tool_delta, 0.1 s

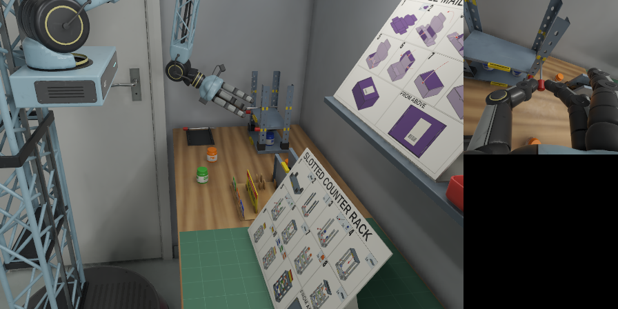R 50 509 1406, 86 50 -7, 13 -36 -93, 9, tips 0 -17 175, 30 97 176, 0 16 177, -30 95 176. Base. Camera 1509, 1 45 89, 100 -3 0

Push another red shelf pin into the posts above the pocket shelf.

R517500525500499499491t500520490i500500500m500467483r500500500 B500500500
